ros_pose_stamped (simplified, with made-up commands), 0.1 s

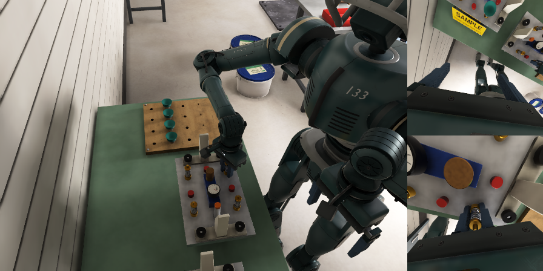R 330 -119 81, -1 -1 -100, 26 -97 0, 21. L 315 259 353, 0 0 -100, 0 -100 0, 110. Base. Camera 675 425 902, -30 -63 -72, -91 41 2
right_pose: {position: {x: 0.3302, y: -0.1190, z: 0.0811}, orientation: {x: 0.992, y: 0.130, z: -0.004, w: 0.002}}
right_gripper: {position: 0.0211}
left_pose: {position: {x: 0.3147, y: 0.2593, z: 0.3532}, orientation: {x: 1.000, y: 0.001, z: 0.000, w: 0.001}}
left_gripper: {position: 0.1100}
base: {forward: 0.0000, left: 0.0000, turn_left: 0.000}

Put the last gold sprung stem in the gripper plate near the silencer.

right_gripper: {position: 0.0321}
left_pose: {position: {x: 0.3149, y: 0.2593, z: 0.3532}, orientation: {x: 1.000, y: 0.001, z: 0.000, w: 0.001}}
base: {forward: 0.0001, left: 0.0000, turn_left: 0.000}
